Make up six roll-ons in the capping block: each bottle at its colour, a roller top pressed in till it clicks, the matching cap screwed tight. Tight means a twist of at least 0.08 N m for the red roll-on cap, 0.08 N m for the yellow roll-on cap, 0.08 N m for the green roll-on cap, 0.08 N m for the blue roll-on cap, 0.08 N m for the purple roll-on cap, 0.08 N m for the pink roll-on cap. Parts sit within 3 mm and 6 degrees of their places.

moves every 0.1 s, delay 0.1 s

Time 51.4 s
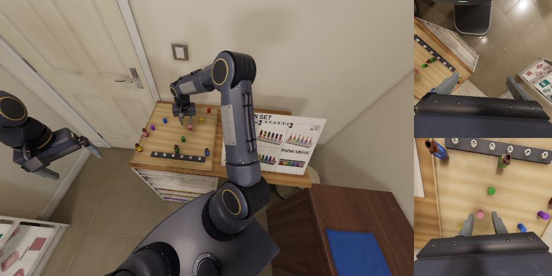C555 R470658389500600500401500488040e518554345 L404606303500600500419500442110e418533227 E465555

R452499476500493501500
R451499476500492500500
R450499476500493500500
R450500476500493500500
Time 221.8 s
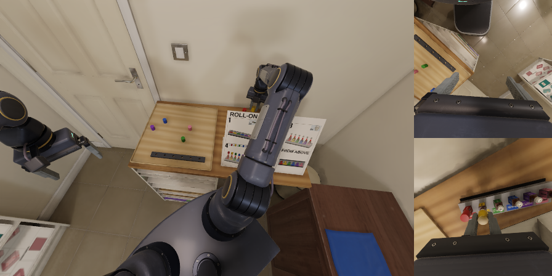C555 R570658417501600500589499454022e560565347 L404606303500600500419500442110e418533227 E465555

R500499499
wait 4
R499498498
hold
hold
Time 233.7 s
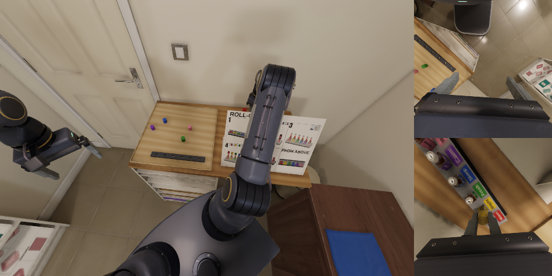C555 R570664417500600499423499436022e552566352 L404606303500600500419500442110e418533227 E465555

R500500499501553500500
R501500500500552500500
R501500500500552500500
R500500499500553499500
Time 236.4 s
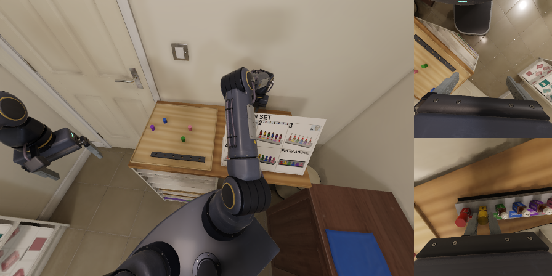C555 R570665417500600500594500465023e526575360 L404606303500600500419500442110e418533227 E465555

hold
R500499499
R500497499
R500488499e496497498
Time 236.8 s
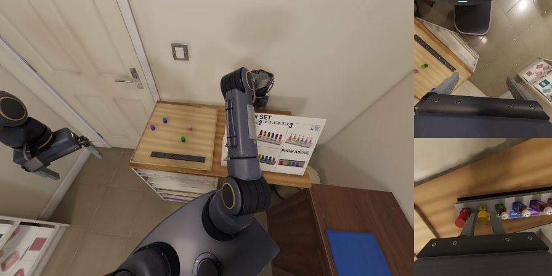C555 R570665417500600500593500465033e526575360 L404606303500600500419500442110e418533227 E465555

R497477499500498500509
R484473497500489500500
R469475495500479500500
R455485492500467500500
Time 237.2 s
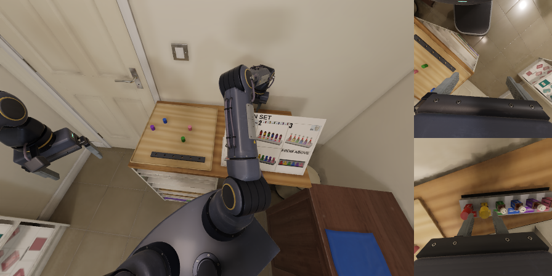C555 R567658417500600500596500471042e524571358 L404606303500600500419500442110e418533227 E465555

R447494490500456500500
R443498488500451500500
R445499487500452500500
R444499485500451500500
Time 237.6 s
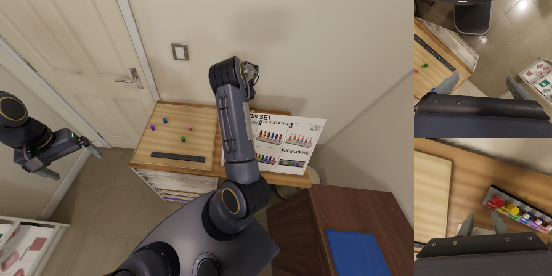C555 R546654413500600500595500531042e515561350 L404606303500600500419500442110e418533227 E465555

R445499484500452500500
R445499482500452500500
R446499480500452500500
R446499478499451501500
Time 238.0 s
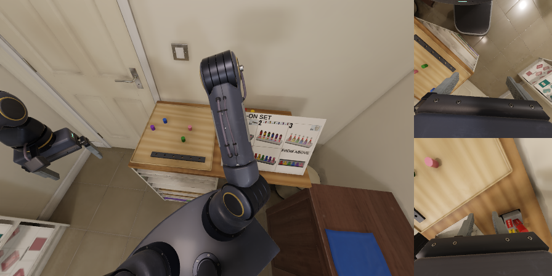C555 R522654407501600500550499587042e510553341 L404606303500600500419500442110e418533227 E465555

R449499477499452501500
R449499475500452500500
R450499474500453500500
R450499473500452500500
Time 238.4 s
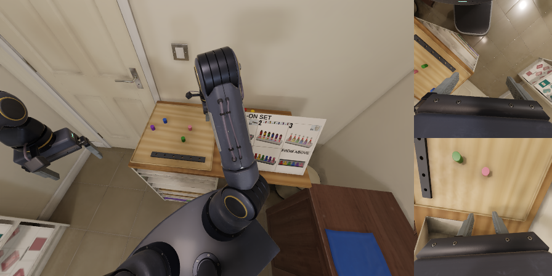C555 R498654397500600500478500597042e507548334 L404606303500600500419500442110e418533227 E465555

R451501472500452500500
R454507470500456500500
R457515471499461501500
R469525478499471501500
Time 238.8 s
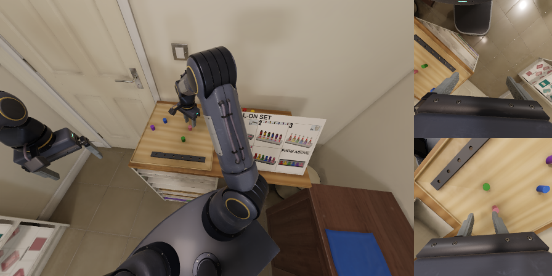C555 R477655385501600501419500558042e503546330 L404606303500600500419500442110e418533227 E465555

R481532486500481500500
R491530493500491500500
R497523497
R501514499
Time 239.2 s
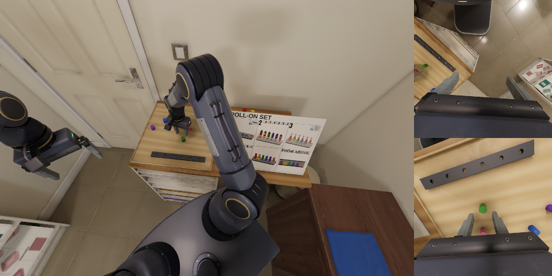C555 R467668378501600500405501530042e497552334 L404606303500600500419500442110e419533227 E465555

R501507499
R501503499
hold
hold
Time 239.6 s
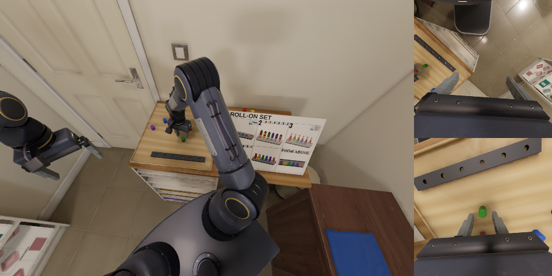C555 R466672378500600500405500530042e495554335 L404606303500600500419500442110e418533227 E465555

hold
hold
hold
R501499500
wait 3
R501505500
R502511500
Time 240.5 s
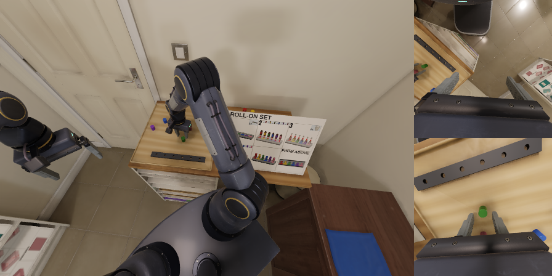C555 R467672378500600500405500530042e496554335 L404606303500600500419500442110e418533227 E465555

R501516500
R500517499
R501513499
R501505500
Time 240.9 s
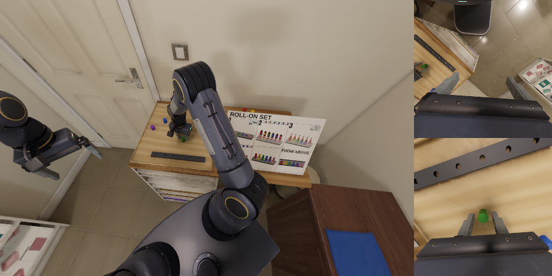C555 R467679378500600500405500530042e493558338 L404606303500600500419500442110e418533227 E465555

hold
hold
R501499499500499500460
R501499499500499500460
R500500499500500500460
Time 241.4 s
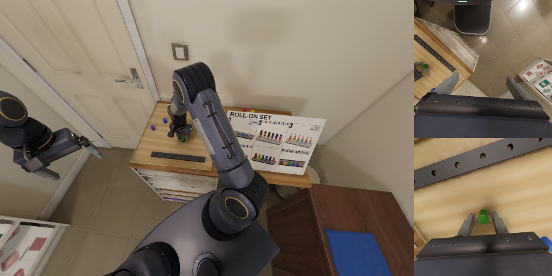C555 R467680378500600500404500530042e493559339 L404606303500600500419500442110e418533227 E465555

hold
R501499499501500500462
hold
hold
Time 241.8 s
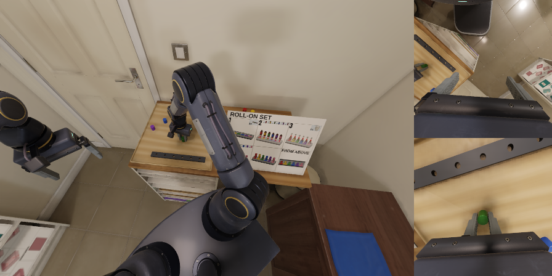C555 R467680378500600500404500530023e493559338 L404606303500600500419500442110e418533227 E465555

hold
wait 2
R501488500500490500500
R502475501500477500500
R507462506499465500500
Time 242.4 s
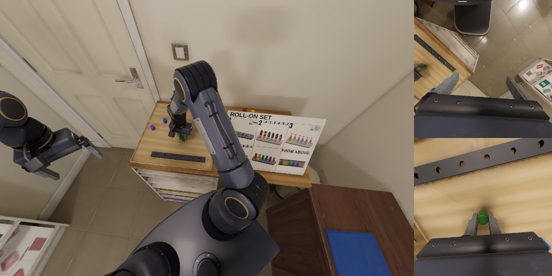C555 R467678378500600500403500524022e494558338 L404606303500600500419500442110e419533227 E465555

R513454512499456500500
R524454521500451500500
R535462528500450500500
R544473532500450500500
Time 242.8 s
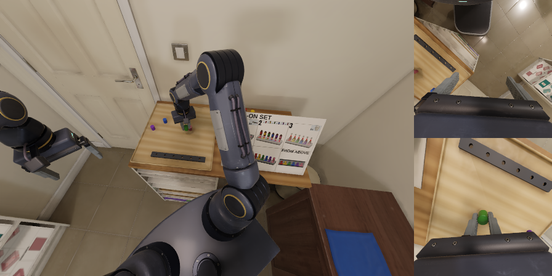C555 R475658386500600500411500454022e509550338 L404606303500600500419500442110e418533227 E465555

R548484531500451500500
R552491529500450500500
R555496527500449500500
R556499523501450500500
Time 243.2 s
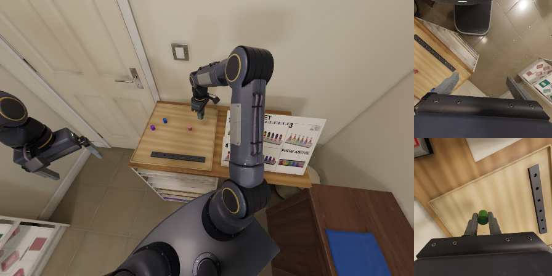C555 R496652399500600499467499406022e527550342 L404606303500600500419500442110e418533227 E465555

R557500519501451500500
R559499516501450500500
R559499513500451500500
R560499510500454499500
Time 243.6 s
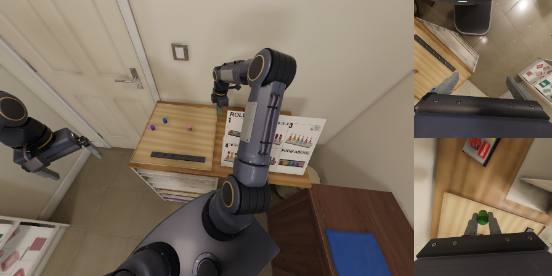C555 R518652407500600500531500405022e542553344 L404606303500600500419500442110e418533227 E465555

R560500508501459500500
R559499506501469500500
R561499505500479500500
R560500503500489500500
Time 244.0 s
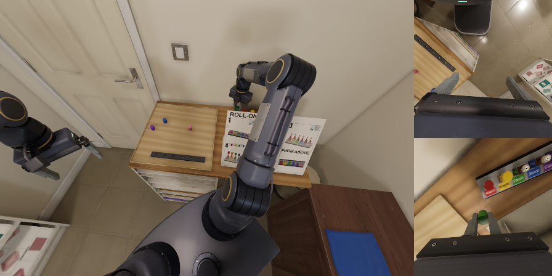C555 R545652411500600500579500439022e555556342 L404606303500600500419500442110e418533227 E465555

R560501502
R555501502
R548502502
R536505500
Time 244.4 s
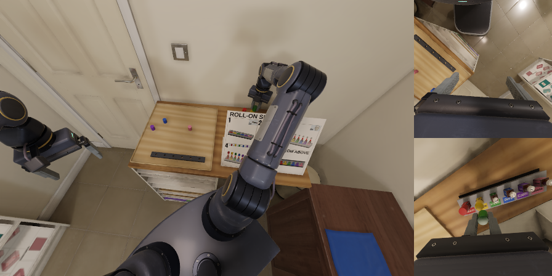C555 R573653413499600500585500447022e564561342 L404606303500600500419500442110e418533227 E465555

R524507499
R511508499
R503508499
R500505499
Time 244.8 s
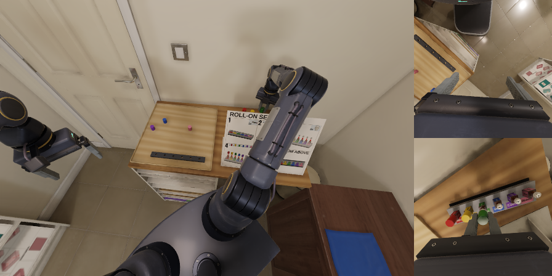C555 R581657414500600500585500447022e568565343 L404606303500600500419500442110e418533227 E465555

hold
hold
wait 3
R498499498
hold
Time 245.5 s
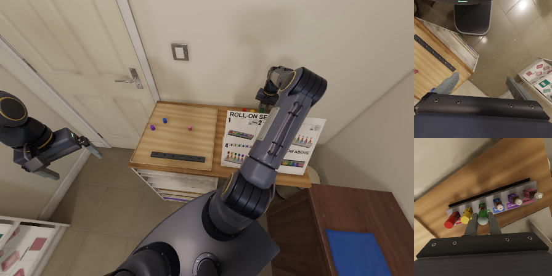C555 R582658414500600500585500447022e568566344 L404606303500600500419500442110e418533227 E465555

hold
hold
R500501498500495500500
R499505498500491500500
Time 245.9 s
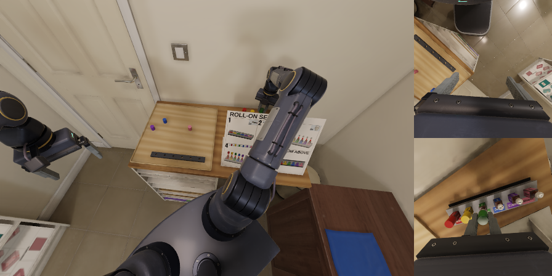C555 R581658413500600500585500447022e568565344 L404606303500600500419500442110e418533227 E465555

R499509498500489500500
R500511498500489500500
R500510499500489500500
R500509499501490500500
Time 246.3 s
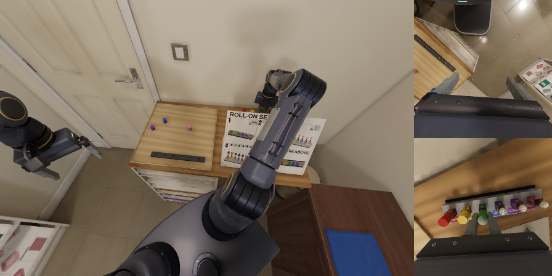C555 R581662413500600500592500462022e569567344 L404606303500600500419500442110e418533227 E465555

R500505499501494500500
R499501498500498500500
hold
hold
R500501498500518500500
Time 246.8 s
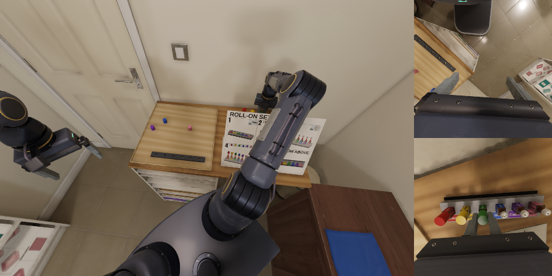C555 R581664413500600500595500469022e570568345 L404606303500600500419500442110e418533227 E465555

R500500498500536500500
R500500499500546500500
R500501498499550500500
R500501498500552500500
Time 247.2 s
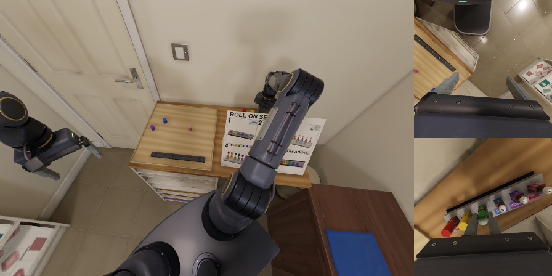C555 R581664413500600500573500431022e567568345 L404606303500600500419500442110e418533227 E465555

R500501498500554500500
R499501498499553500500
R499501498499553500500
R500501498500554500500
